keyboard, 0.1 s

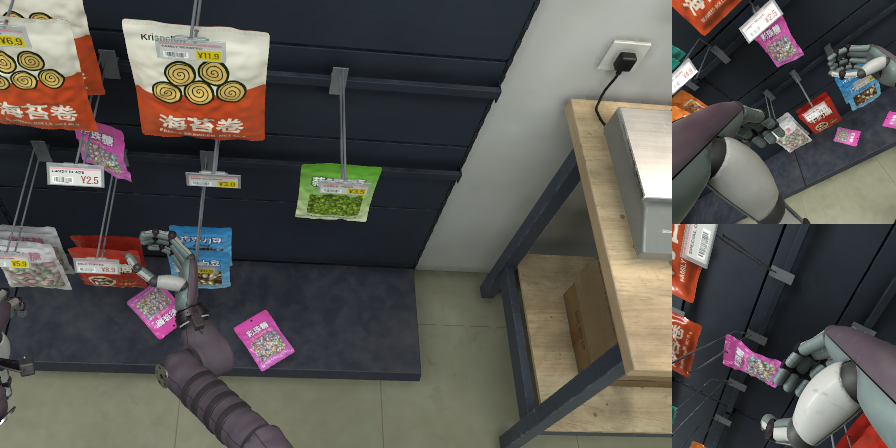R -235 1202 645, -88 -28 39, 41 -2 91, 36, tips 15 17 140, 21 68 141, 4 67 140, -13 68 136, -27 71 121. L -384 1100 394, 0 100 0, 10 0 -100, 114, tips 15 24 137, 21 -109 141, 4 -109 140, -13 -110 136, -28 -111 118. Camera 1960, 10 85 51, 99 -12 0

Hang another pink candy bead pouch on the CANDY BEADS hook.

R> f20 s4 k1 e1 l4 x1
